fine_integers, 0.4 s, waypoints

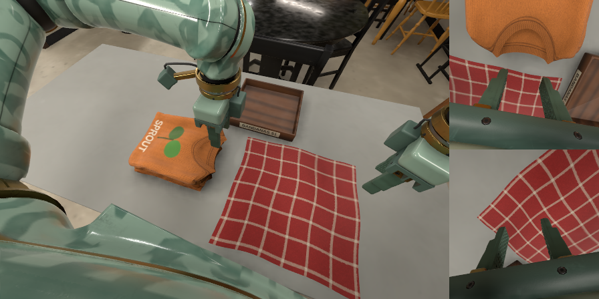R 408 -188 152, 0 0 -100, -91 42 0, 47. L 393 129 147, 0 0 -100, 100 4 0, 47. Base. Camera 175 27 456, 49 21 -84, 39 -92 0
40812,-18815,15152,-16841,26464,17,4743,39314,12925,14652,21750,22646,-10,4661,0,0,0

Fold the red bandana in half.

38623,-21530,12732,-22766,21574,76,4743,36387,5952,12678,21363,22979,-22,4661,-5,8,0
